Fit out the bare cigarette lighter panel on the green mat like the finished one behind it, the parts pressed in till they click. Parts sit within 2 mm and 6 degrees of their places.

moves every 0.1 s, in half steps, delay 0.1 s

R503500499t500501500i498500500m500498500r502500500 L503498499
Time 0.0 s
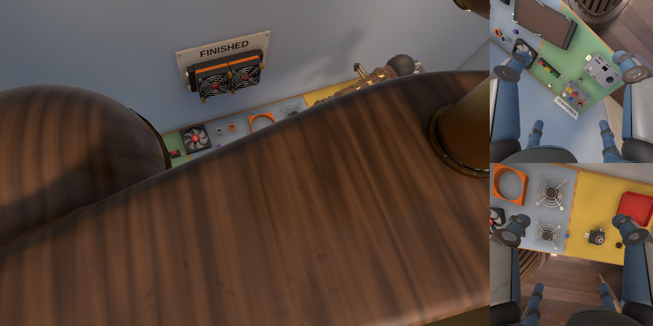C566 R622735413492599513597510477195t500390679i609500679m500609679r391500679e543670344 L408730339512597521528517406195t500610679i610500679m500390679r390500679e443682232

Rt500509501i489500502m500489502r511500502
Rt500537508i474500506m500474506r526500506
Rt500541508i474500506m500474506r526500506
Rt500536504i474500504m500474504r526500504
Rt500520499i474500501m500474501r526500501
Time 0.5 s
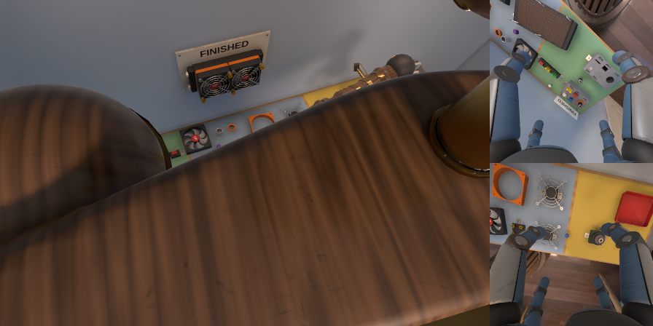C566 R622735413493599513597510477138t500428687i585500685m500585685r415500685e543670344 L408730339512597521528517406195t500610679i610500679m500390679r390500679e443682232

Rt500512498i474500500m500474500r526500500
Rt500510496i474500498m500474498r526500498
Rt500513494i475500496m500474496r525500496
Rt500511494i482500495m500475494r518500495
Ri487500495m500476492r513500495
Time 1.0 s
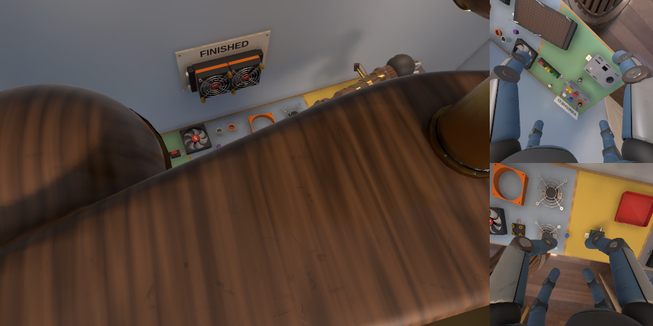C566 R622735413493599513597510477075t500451681i546500683m500546683r454500683e543670344 L408730339512597521528517406195t500610679i610500679m500390679r390500679e443682232

Rt500502499i494500497m500476491r506500497
Rm500477489
Rm500478488
Rm500480486
R501498496m500481485
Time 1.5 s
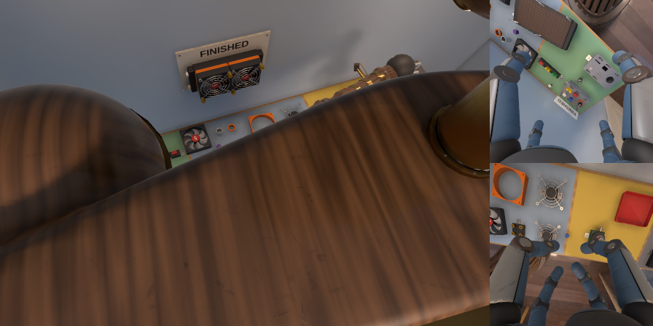C566 R622735413493599513597510477036t500455679i538500679m500510668r462500679e543670344 L408730339512597521528517406195t500610679i610500679m500390679r390500679e443682232

R503498497m500482484
R503498497m500484483
Rm500485482
Rm500487481
Rm500488480
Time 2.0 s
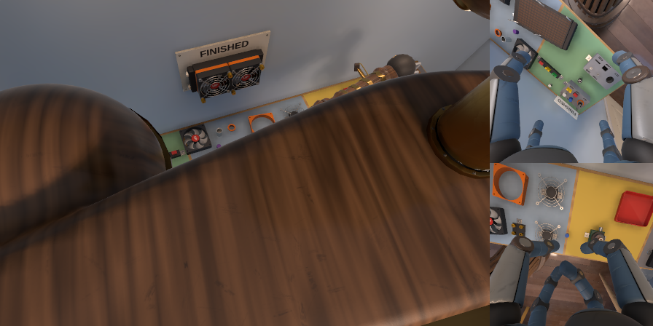C566 R622735413493599513597510477010t500455679i538500679m500484642r462500679e543670344 L408730339512597521528517406195t500610679i610500679m500390679r390500679e443682232

Rm500491481 B499499500
Rm500495485 B492493500
Rm500498488 B480483500
Rm500500491 B469474500
B463470500
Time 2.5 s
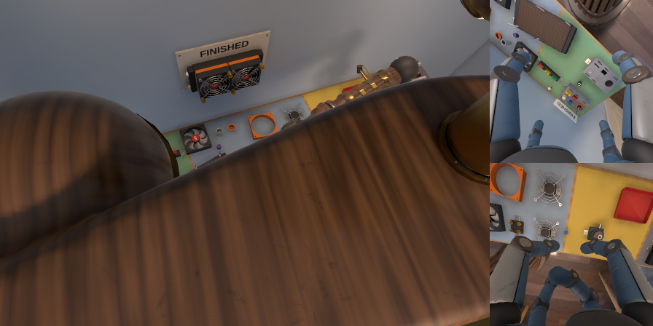C566 R627735410493599512597509477000t500455679i538500679m500474617r462500679e548670340 L413731336513597521528516406195t500610679i610500679m500390679r390500679e448682229

R514500490 L512492489 B464470500
B471476500
B483486500
hold
hold
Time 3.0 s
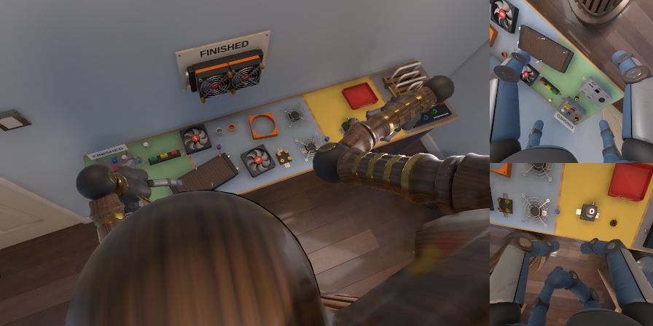C566 R646735395491599513597511477000t500455679i538500679m500474613r462500679e565670327 L432728321511597522528518406195t500610679i610500679m500390679r390500679e465682216

hold
hold
hold
hold
hold
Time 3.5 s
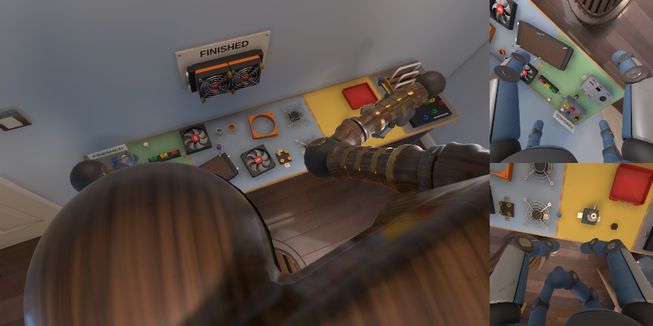C566 R642735398493599513597510477000t500455679i538500679m500474613r462500679e564670328 L428730324512597521528517406195t500610679i610500679m500390679r390500679e464682216

hold
hold
hold
hold
L502498494
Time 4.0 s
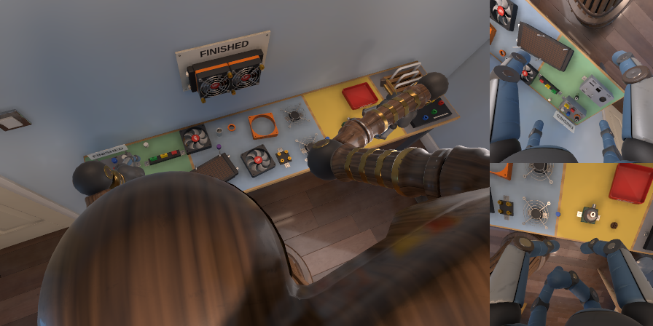C566 R643735398493599513597510477000t500455679i538500679m500474613r462500679e565670328 L429730324512597521528517406195t500610679i610500679m500390679r390500679e465682216

R503496497502498501500
R502494501502496501500
R498492506501494498500
R495492509501492498500
R492490512503490499500
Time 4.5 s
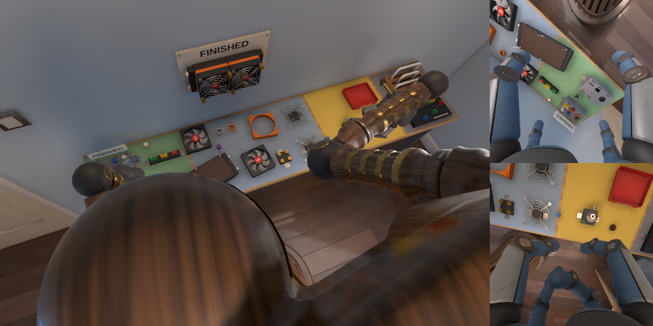C566 R643733399493599513598510481000t500455679i538500679m500474613r462500679e564670327 L429730323512597521528517406195t500610679i610500679m500390679r390500679e464682216

R489486513503488497500
R487484515503488497500
R487482515503486497500
R486480516505482497500
R483478520505482497500
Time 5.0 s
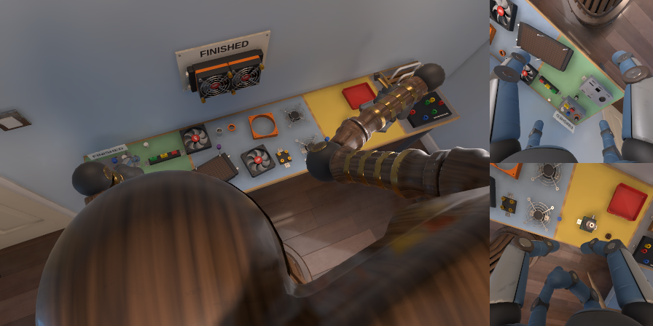C566 R639729403494599515600507493000t500455679i538500679m500474613r462500679e564671326 L429730323512597521528517406195t500610679i610500679m500390679r390500679e464682216

R480478523503480497500e494496504
R477476524504478495500e492494504
R473472525506476496500
R470470526506474496500
R468468525506474496500
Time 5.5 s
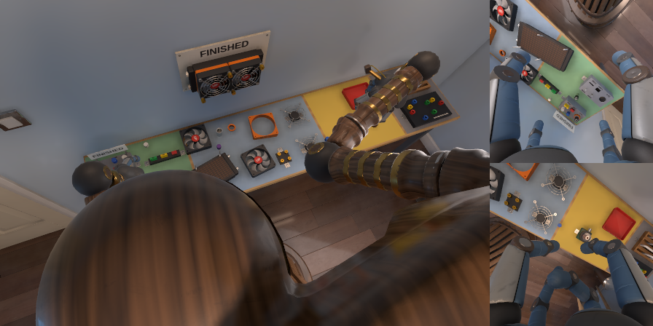C566 R632722410495598518599503515000t500455679i538500679m500474613r462500679e563670326 L429730323512597521528517406195t500610679i610500679m500390679r390500679e464682216

R464466526506472494500
R462466525506470494500
R460466525506468494500
R460464525509468492500
R458462524507468492500
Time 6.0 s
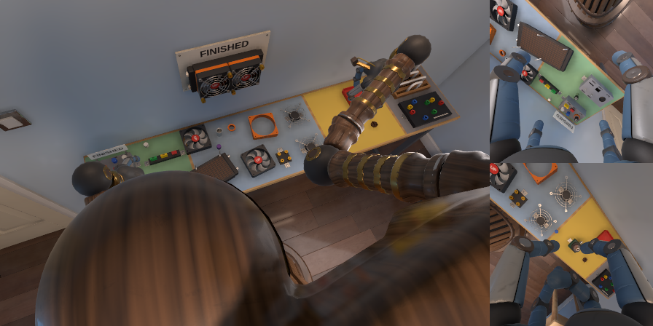C566 R621713418495597522590495543000t500455679i538500679m500474613r462500679e562671324 L429730323512597521528517406195t500610679i610500679m500390679r390500679e464682216

R457462522507468492500
R460462520507470492500
R463460517506470489500
R468460513506472489500
R476462509506476489500
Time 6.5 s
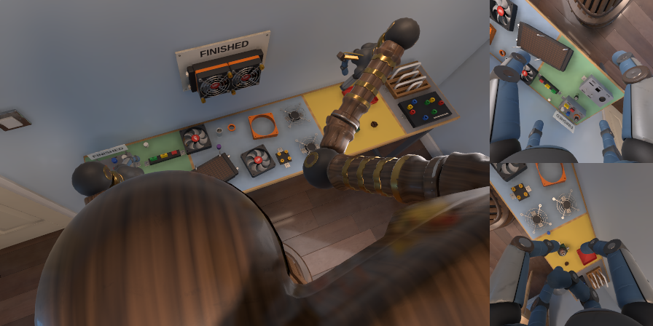C566 R609702424498596527572483567000t500455679i538500679m500474613r462500679e562672322 L429730323512597521528517406195t500610679i610500679m500390679r390500679e464682216

R483464507504480487500e514508496
R492466506504484487500e523512495
R502468501504488487500e525514495
R512470496503492484500e527514494
R521472492503496484500e530516493
